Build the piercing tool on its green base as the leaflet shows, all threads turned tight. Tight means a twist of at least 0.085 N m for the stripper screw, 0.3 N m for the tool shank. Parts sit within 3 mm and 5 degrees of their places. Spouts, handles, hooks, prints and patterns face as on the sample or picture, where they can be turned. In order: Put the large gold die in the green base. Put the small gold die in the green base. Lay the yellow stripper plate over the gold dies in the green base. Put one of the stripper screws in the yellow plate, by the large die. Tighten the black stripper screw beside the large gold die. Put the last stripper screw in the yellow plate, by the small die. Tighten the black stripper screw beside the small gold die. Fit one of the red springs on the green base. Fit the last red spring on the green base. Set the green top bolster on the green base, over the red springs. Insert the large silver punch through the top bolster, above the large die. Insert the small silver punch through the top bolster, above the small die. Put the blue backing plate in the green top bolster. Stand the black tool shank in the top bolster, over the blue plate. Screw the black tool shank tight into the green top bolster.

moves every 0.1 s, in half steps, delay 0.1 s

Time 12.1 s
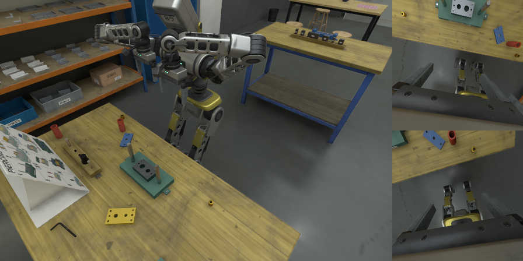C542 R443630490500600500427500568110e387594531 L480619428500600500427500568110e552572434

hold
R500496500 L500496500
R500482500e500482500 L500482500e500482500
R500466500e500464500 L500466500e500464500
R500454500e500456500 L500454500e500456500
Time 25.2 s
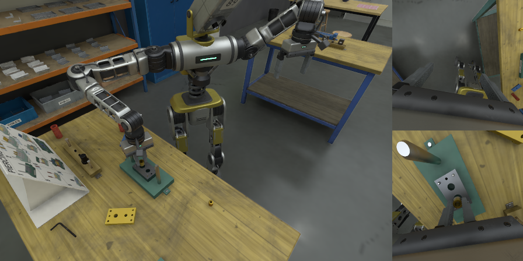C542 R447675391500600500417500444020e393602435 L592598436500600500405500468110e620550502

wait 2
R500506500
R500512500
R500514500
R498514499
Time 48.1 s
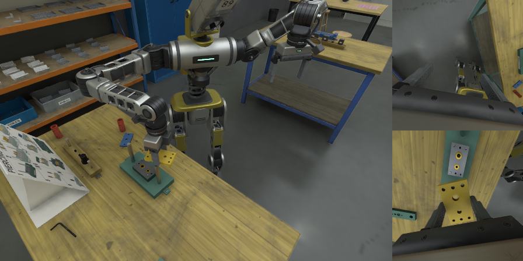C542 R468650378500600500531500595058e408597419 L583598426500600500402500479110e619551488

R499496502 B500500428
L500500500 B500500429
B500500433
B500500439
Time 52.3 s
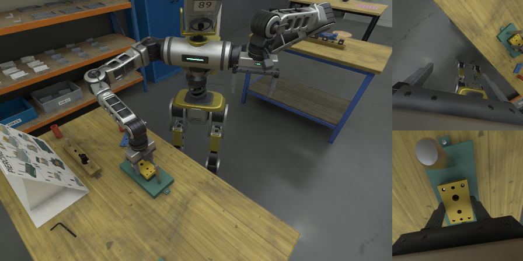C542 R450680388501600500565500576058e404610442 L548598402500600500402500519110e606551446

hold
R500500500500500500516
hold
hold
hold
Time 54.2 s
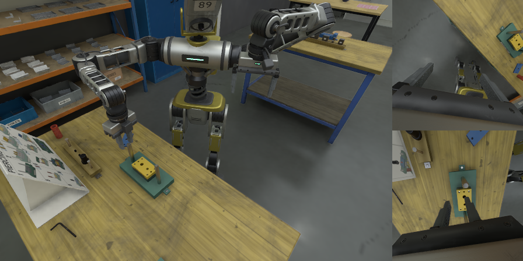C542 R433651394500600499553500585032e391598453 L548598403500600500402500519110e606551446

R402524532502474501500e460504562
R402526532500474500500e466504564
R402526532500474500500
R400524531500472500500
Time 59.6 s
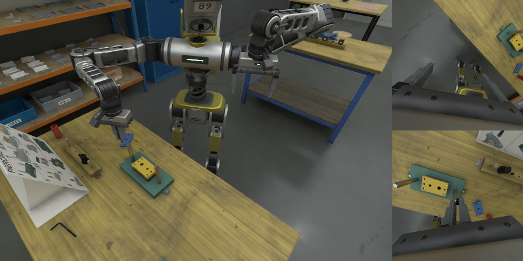C542 R432647398499600500401499513009e390595455 L548598403500600500402500519110e605551446

R542566488498476499500
R515588495500490500500
R503584499
R500568500
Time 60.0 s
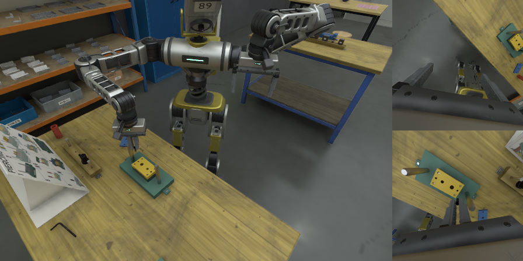C542 R443660395500600501400500493009e395601449 L548598403500600500402500519110e605551446

R500546500
R500528500
R500512500
R500504500
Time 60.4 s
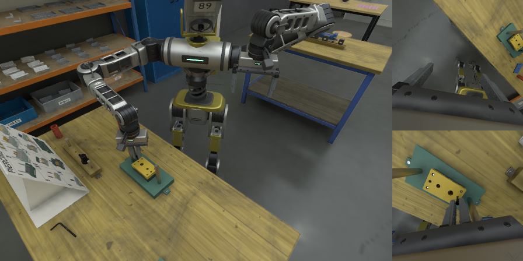C542 R443671395500600500400500493009e395606448 L548598403500600500402500519110e605551446

hold
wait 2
R499502502
R499506502499500497500
R499510502
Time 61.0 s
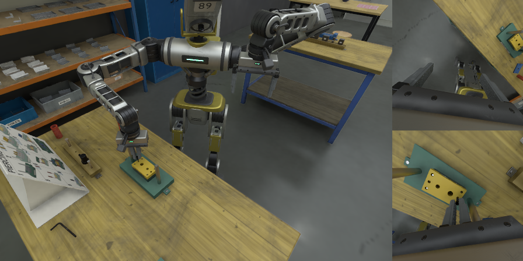C542 R442671395501600500400501493009e395606448 L548598403500600500402500519110e605551446

R500512500
R500516500
R500518500
R500516500
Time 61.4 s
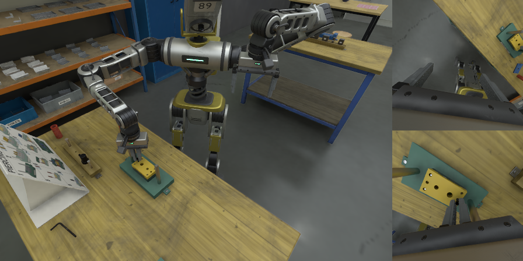C542 R442674395502600500400502493009e395608449 L548598403500600500402500519110e605551446

R500512500
hold
R498502499
hold
hold
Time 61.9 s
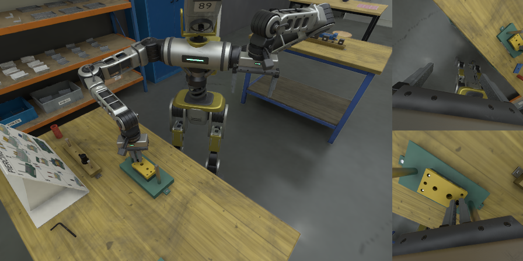C542 R442676395502600500400502493009e395609449 L548598403500600500402500519110e605551446

R500502500500546500500
R500502500500590500500
R500502500500606500500
R500502500500608500500e499498502
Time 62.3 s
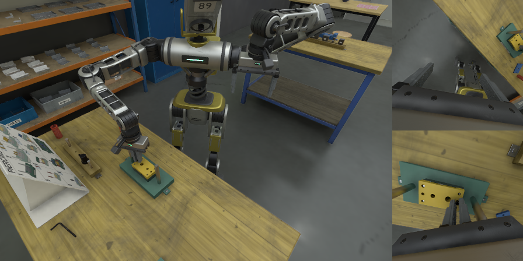C542 R443676395501600500403501526009e395609449 L548598403500600500402500519110e605551446

R501502498500610500500
R501502498500610500500
R501502498498608499500
R501502498500608500500
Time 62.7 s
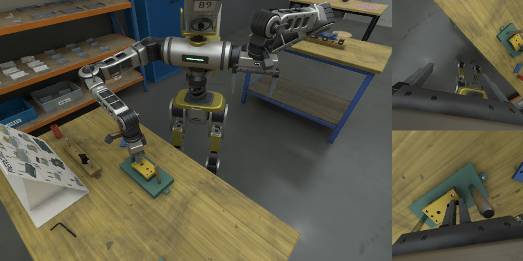C542 R443676395500600499462501593009e395610449 L548598403500600500402500519110e606551446

R499502497500608500500
R499502497498608499500
R499502497498608499500
R499502497500608500500
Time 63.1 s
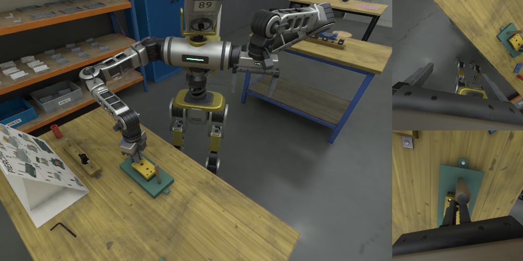C542 R443676395499600499542501591009e396612449 L548598403500600500402500519110e606551446

R499502497500608500500
R499502497498608499500
R499502497500608500500e504504498
R499502497500610500500
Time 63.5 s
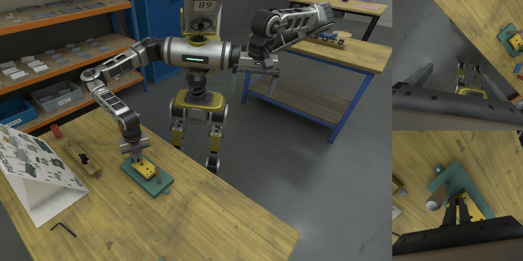C542 R443676395499600500591501542009e396614449 L548598403500600500402500519110e606551446

R499502497497610501500
R498502499499608502500
R498502499500608500500
R498502499500608500500
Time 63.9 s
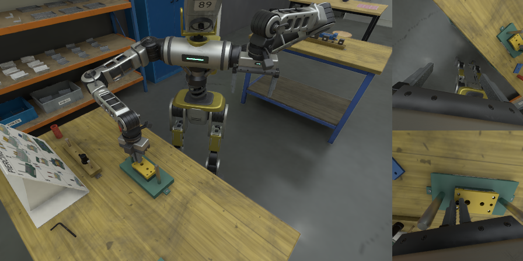C542 R442677395499600501588502453009e397615449 L548598403500600500402500519110e606551446

R498502499500608500500
R498502499500608500500e499502502
R498502499500610500500
R498502499500610500500
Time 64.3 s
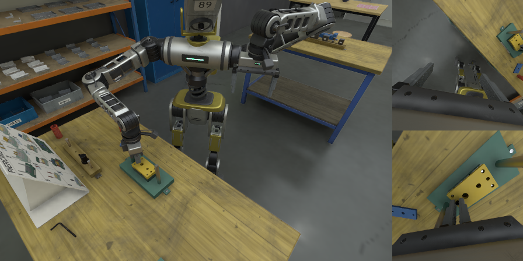C542 R442677395500600502526502403009e397617450 L548598403500600500402500519110e606551446

R498502499500608500500
R498502499500600500500
R498502499500564500500
hold
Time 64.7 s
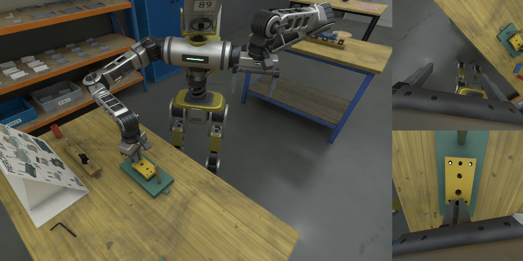C542 R442677395501600501453502412009e397619450 L548598403500600500402500519110e606551446

hold
hold
R498502499500500500510
R498502499500500500508
hold
